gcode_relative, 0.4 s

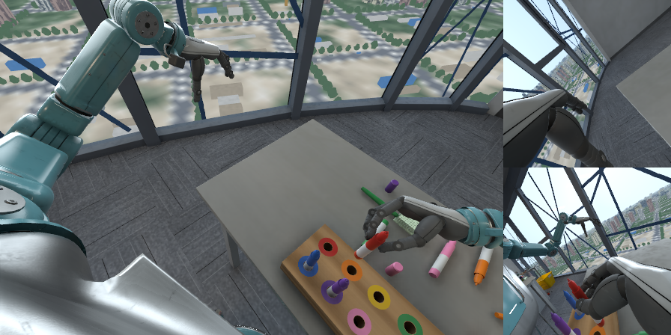R 411 -67 148, -84 45 -31, 48 88 0, 11, tips 15 34 124, 21 61 125, 4 61 125. L 559 411 220, 14 -3 -99, -97 17 -14, 96, tips 15 12 123, 21 -106 124, 4 -106 125. Base. Head 32 51. Camera 161 42 537, 53 34 -78, 54 -84 0

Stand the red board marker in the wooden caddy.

T1 G91 G1 X0.0 Y0.0 Z0.0 A0.0 B0.0 C0.0 S0.0
M100 (base) -5.3 25.5 5.0
